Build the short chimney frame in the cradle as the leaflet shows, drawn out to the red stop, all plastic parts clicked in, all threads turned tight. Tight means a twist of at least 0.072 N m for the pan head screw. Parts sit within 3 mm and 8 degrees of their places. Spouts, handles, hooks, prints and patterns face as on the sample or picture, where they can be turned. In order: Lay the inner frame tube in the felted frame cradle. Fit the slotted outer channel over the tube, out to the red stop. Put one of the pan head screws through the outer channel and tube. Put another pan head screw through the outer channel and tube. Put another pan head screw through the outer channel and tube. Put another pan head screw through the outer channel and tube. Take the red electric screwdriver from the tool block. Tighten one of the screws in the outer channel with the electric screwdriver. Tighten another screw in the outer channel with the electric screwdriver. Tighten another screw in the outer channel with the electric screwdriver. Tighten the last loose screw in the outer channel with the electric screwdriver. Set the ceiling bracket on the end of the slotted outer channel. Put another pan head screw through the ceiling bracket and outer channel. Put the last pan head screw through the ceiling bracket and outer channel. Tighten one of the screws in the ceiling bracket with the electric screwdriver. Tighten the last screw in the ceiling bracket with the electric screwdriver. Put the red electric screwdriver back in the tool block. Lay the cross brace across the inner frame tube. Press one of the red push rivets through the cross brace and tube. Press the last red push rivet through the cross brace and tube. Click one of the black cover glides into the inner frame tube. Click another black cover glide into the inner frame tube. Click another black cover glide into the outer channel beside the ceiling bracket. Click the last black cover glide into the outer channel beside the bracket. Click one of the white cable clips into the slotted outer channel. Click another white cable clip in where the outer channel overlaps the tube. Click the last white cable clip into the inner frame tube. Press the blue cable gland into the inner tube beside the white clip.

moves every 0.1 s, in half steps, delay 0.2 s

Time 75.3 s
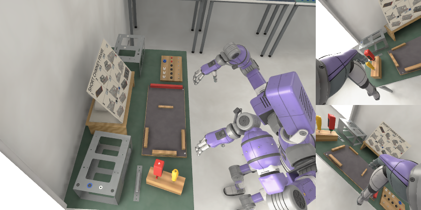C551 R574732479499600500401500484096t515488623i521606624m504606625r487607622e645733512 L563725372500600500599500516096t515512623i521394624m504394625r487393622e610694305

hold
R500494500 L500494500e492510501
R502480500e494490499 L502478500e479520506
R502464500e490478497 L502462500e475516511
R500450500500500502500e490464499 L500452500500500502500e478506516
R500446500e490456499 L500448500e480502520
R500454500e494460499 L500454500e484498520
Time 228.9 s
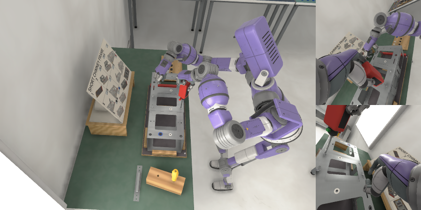C551 R510746489482597482445475420007t517531607i518562608m507544574r490540566e584750537 L540716454498600502573502432035t516479624i523428625m507428625r490457555e572687364

hold
hold
hold
L500518500
hold
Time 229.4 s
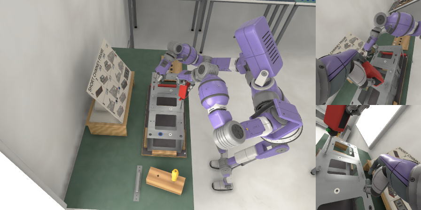C551 R510746489482597482445475420007t517531607i518562608m507544574r490540566e584750537 L540716454498600502573502432035t516479624i523428625m507429625r490457555e572687364

hold
L498518498
L498518498498502498500
hold
L500518500
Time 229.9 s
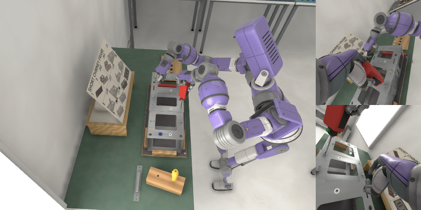C551 R510746489482597482445475420007t517531607i518562608m507544574r490540566e584750537 L540716454498600502573502432035t516479624i523428625m507429625r490457555e572688364

hold
hold
hold
L500518498t503459484m499519493
hold
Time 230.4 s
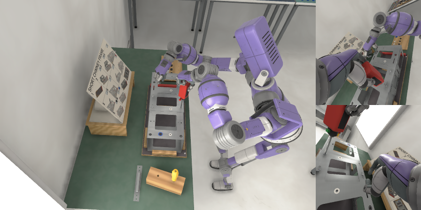C551 R510746489482597482445475420007t517531607i518562608m507544574r490540566e584750537 L540716454498600501573502432035t516479624i523428625m507429625r490457555e572688364

L498518498
L498518500
hold
hold
L500518498500502498500
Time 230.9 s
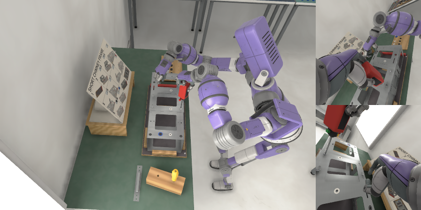C551 R510746489482597482445475420007t517531607i518562608m507544574r490540566e584750537 L540717454498600501573502431035t515479624i523428625m506428625r490457555e572688364

hold
hold
hold
L498518498
hold
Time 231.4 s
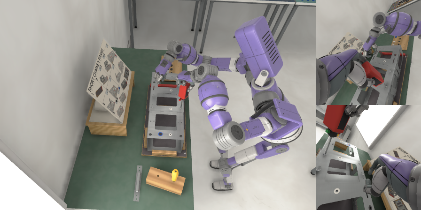C551 R510746489482597482445475420007t517531607i518562608m507544574r490540566e584750537 L540717454498600502572503431035t515479624i523428625m506428625r490457555e572688364

L500520498
hold
L500518500
L498498500500500500500
Lt495459483i500523493m500516494
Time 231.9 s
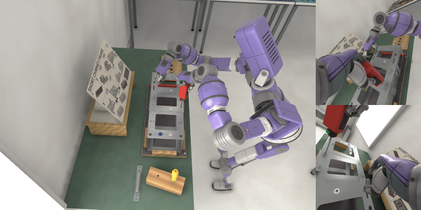C551 R510746489482597482445475420007t517531607i518562608m507544574r490540566e584750537 L540717453498600502573503431035t521479624i522427625m506430625r490457555e572688364

hold
Lt489459483m500513495
hold
Lt492459483i498522493m499516494
hold
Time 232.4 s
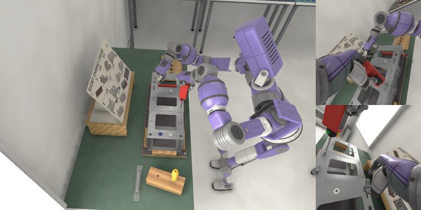C551 R510746489482597482445475420007t517531607i518562608m507544574r490540566e584750537 L540717453498600502573503432035t520479624i524428625m506430625r490457555e572688364

hold
R507480511502504498500 L500500500500496500500
R515460525502508498500 L500500500500490500500
R525454550504514496500 L500500502500488500500
R535460571507520491500 L500500500500486500500t498460484m500519492
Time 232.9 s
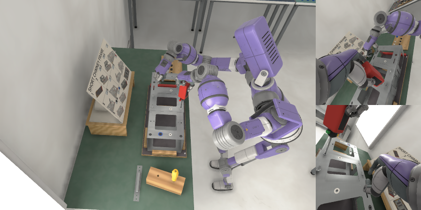C551 R511743491482597483444476421007t517531607i518562608m507544574r490540566e584748538 L540717453498600502575502434035t516479624i523428625m505429626r490457555e572687364

R538466579507524489500 L500498500500484500500
R540470580507524489500 L500498502500482500500
R541468584507524489500 L502496502500482500500
R541468582507522489500 L502494500500484500500t505461485i498520494m500522492
R541468582507524489500e539458552 L500492500500482500500
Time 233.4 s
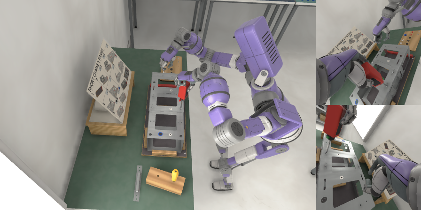C551 R521733511487599492427485433007t517531607i518562608m507544574r490540566e591741550 L540717454498600502585502447035t510478624i524429625m506427626r490457555e572685367

R540470578507524489500e546450554 L502486500500484500500
R540472578505522489500e547450547 L500476502500490500500t508461485
R535474571503520490500e540458536 L492466505
R526480556503516492500e535464529 L467472515500498500500t510461485
R518486536501512494500e528470521 L441484530498500500500
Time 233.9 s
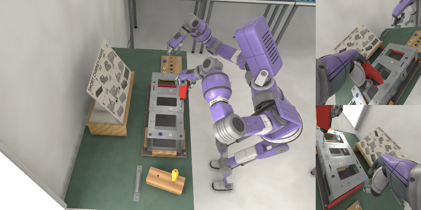C551 R532724533496600499413496450007t517531607i518562608m507544574r490540566e603729563 L539713454498600502591503459035t509478623i525429625m507427626r490457555e572681369

R508494517e515484511 L422494540
R501500506 L412498545500502500500t509460484i497520494m498522491
L411500549500500500500
R500500500 L413500553500496500500e482502584
L417500553500498500500
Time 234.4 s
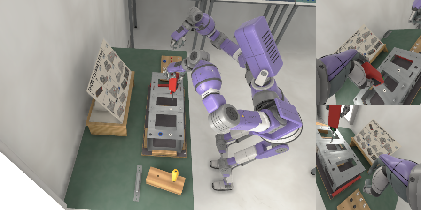C551 R535722540500600500410500457007t517531607i518562608m507544574r490540566e607725566 L521710463499600501591501458036t513479624i524429625m507428626r490457555e566682385

L424498548
L443506536500502502500
L466510522
L485506510
L496500502
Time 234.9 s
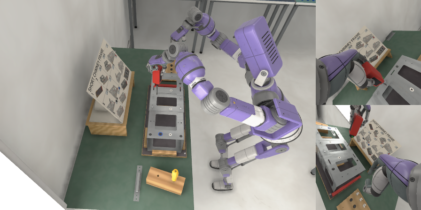C551 R535722540500600500410500457007t517531607i518562608m507544574r490540566e607725566 L502712475500600500591500459036t515479624i524428625m506428625r490457555e564684405

hold
hold
L500498500
hold
hold
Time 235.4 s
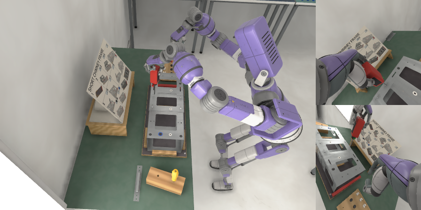C551 R535722540500600500410500457007t517531607i518562608m507544574r490540566e607725566 L501712476499600500591501459036t515479624i524428625m506428625r490457555e564685405

L496504500
L494510499
L494512497
L496510498500500502500
hold
hold
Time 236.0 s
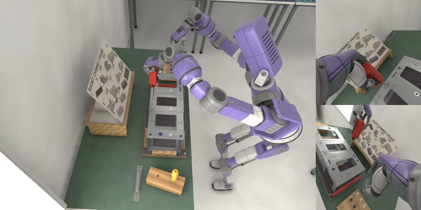C551 R535722540500600500410500457007t517531607i518562608m507544574r490540566e607725566 L499715476499600500591501459036t515479624i524428625m506428625r490457555e563686405

hold
L500500498
L500506498
L500512500
L500514500
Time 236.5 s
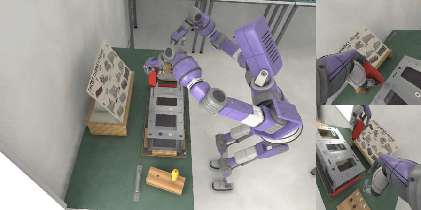C551 R535722540500600500410500457007t517531607i518562608m507544574r490540566e607725566 L499716476498600500591502459036t515479624i524428625m506428625r490457555e563687405

L500516500t506459484i497521494m499520493
L498518500500500498500
L498518500
L498520500
hold
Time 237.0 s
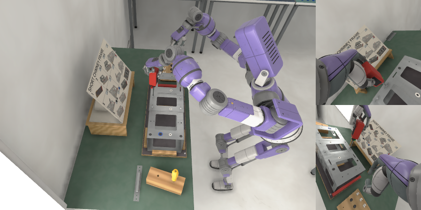C551 R536722540500600500410500457007t517531607i518562608m507544574r490540566e607725566 L499716476498600501591502459035t516479624i523428625m505429625r490457555e563687404

hold
L498520500
L498520500498502498500
hold
L498520500
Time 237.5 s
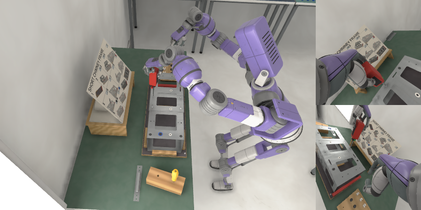C551 R536722540500600500410500457007t517531607i518562608m507544574r490540566e607725566 L499716476498600501591502458035t517479624i522428625m505429625r490457555e563687404

Lt502459484i499522493m500518493
L498520500
hold
L500520500
hold
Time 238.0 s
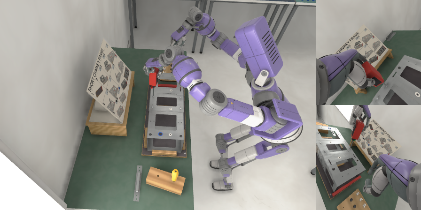C551 R536722540500600500410500457007t517531607i518562608m507544574r490540566e607725566 L499716476498600501591502458035t516479624i523428625m505429625r490457555e563688404

L498520500
hold
L498522500
L498522500500502498500
hold
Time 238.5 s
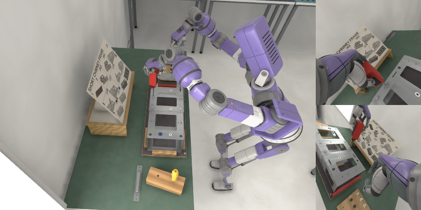C551 R536722540500600500410500457007t517531607i518562608m507544574r490540566e607725566 L500717476498600501591502458035t516479624i523428625m505429625r490457555e562688404

hold
hold
hold
hold
hold
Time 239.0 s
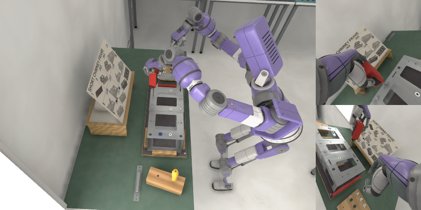C551 R536722540500600500410500457007t517531607i518562608m507544574r490540566e607725566 L499717476498600501590502457035t516479624i523428625m505429625r490457555e562688404

L498520500
hold
Lt500459484
L498500502500500500500
Lt495459484m501515495
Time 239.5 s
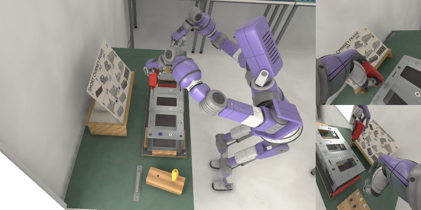C551 R536722540500600500410500457007t517531607i518562608m507544574r490540566e607725566 L499717476498600501591502458035t521479624i523428625m505431624r490457555e562688404

hold
Lt491458483
hold
hold
hold
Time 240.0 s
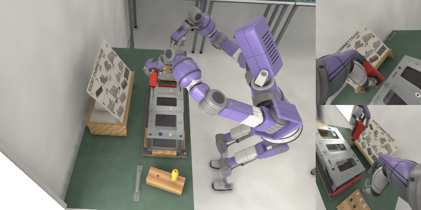C551 R536722540500600500410500457007t517531607i518562608m507544574r490540566e607725566 L499717476498600501591502459035t518479624i523428625m506430625r490457555e562688404

Lt497459484m500518493
hold
R501506494502502502500 L500502498500498500500
R503516488504504504500 L500500498500490500500
R506542479507506507500 L500500500500484500500
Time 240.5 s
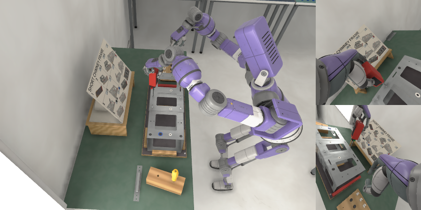C551 R536722539499600500410500457007t517531607i518562608m507544574r490540566e607726566 L499717476498600501592502460036t514479624i524428625m507428625r490457555e562688404

R507572473511508509500 L500500500500484500500
R509584467513510511500 L500498498500484500500t502460484i498521494m499520492
R508578463518512514500 L500498498500484500500
R507564465515510513500 L500496500500484500500t506460485m498521492
R504546476511508509500 L502496500500482500500
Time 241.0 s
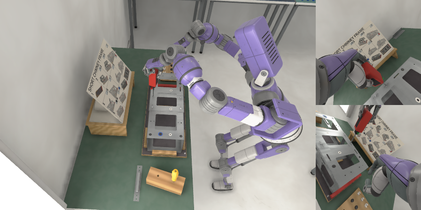C551 R537740532490599512407495465007t517531607i518562608m507544574r490540566e618731569 L499717476498600501597502475035t509478624i524429625m508427625r490457555e563686406

R503524488 L502494500500482500500t509460485i497519494m498522492
L502490500500482500500
R500502500500500500500 L502480500498488500500
L506468501t509460484i498520494
R500500500 L524470500500508500500
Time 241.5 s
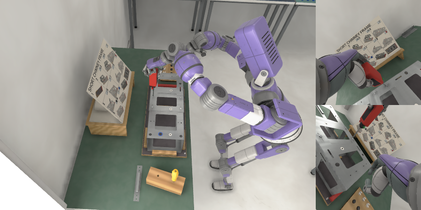C551 R537746529487598518406493468007t517531607i518562608m507544574r490540566e620733569 L499715476498600500600502491035t510479624i524429625m507427625r490457555e564684410

L546484497500522500500t510459484e502484456
L562492494500530500500e502488438
L570496495500534500500e502494438
L574500496500536498500
L574500496498536498500
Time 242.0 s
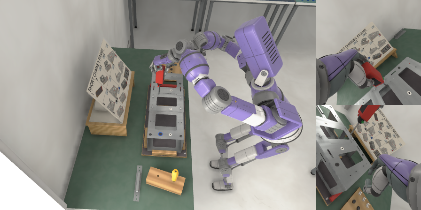C551 R537746529487598518406493468007t517531607i518562608m507544574r490540566e620733569 L512711475497600501596503471036t514479624i525429625m507428625r490457555e565681399

L576500496500536498500
L576498496500536500500
L574500496500536500500e504504463
L568502497500532498500t507458483i496521493m499520492e507500467
L554504497500526498500e503506474
